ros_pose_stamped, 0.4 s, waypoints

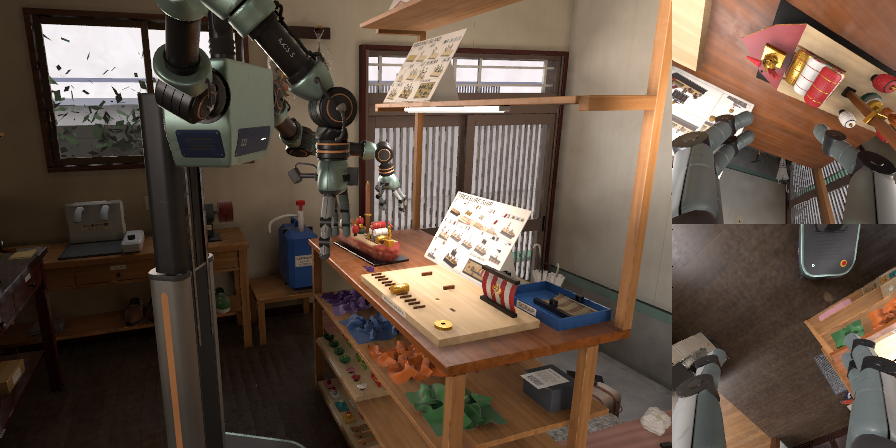R 411 -361 363, 0 0 -100, 0 100 0, 126, tips 0 -75 146, 12 74 147, -12 74 147. L 438 660 212, 14 23 -96, -86 51 0, 66, tips 0 42 145, 12 -41 146, -12 -41 146. Base. Camera 581 -1175 593, -19 95 -24, 98 20 -1
right_pose: {position: {x: 0.4109, y: -0.3607, z: 0.3626}, orientation: {x: 0.000, y: -1.000, z: 0.000, w: 0.001}}
right_gripper: {position: 0.1261}
right_thumb: {thumb_x: 0.0000, thumb_y: -0.0749, thumb_z: 0.1456}
right_index: {index_x: 0.0115, index_y: 0.0736, index_z: 0.1467}
right_middle: {middle_x: -0.0115, middle_y: 0.0737, middle_z: 0.1467}
left_pose: {position: {x: 0.4384, y: 0.6603, z: 0.2120}, orientation: {x: -0.489, y: 0.861, z: 0.068, w: 0.121}}
left_gripper: {position: 0.0662}
left_thumb: {thumb_x: 0.0000, thumb_y: 0.0420, thumb_z: 0.1453}
left_index: {index_x: 0.0115, index_y: -0.0413, index_z: 0.1461}
left_middle: {middle_x: -0.0115, middle_y: -0.0412, middle_z: 0.1464}
base: {forward: 0.0000, left: 0.0000, turn_left: 0.000}

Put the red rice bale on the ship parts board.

right_pose: {position: {x: 0.4109, y: -0.3607, z: 0.3627}, orientation: {x: 0.000, y: -1.000, z: 0.000, w: 0.002}}
left_pose: {position: {x: 0.4093, y: 0.6653, z: 0.2065}, orientation: {x: -0.708, y: 0.702, z: 0.016, w: 0.071}}
left_thumb: {thumb_x: 0.0000, thumb_y: 0.0415, thumb_z: 0.1452}
left_index: {index_x: 0.0115, index_y: -0.0414, index_z: 0.1461}
left_middle: {middle_x: -0.0115, middle_y: -0.0415, middle_z: 0.1460}
base: {forward: -0.0001, left: 0.0000, turn_left: 0.000}
